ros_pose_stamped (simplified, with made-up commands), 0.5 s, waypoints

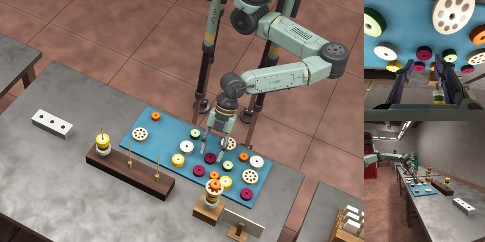R 737 -34 61, 49 -8 -87, 17 98 0, 48. Base. Camera 1695 -49 1457, -60 -6 -80, -20 98 8
pose: {position: {x: 0.7371, y: -0.0342, z: 0.0606}, orientation: {x: 0.084, y: 0.962, z: -0.020, w: 0.257}}
gripper: {position: 0.0483}
base: {forward: 0.0000, left: 0.0000, turn_left: 0.000}

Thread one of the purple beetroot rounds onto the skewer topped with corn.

pose: {position: {x: 0.7381, y: -0.0347, z: 0.0412}, orientation: {x: 0.084, y: 0.962, z: -0.021, w: 0.258}}
base: {forward: 0.0001, left: 0.0001, turn_left: 0.000}
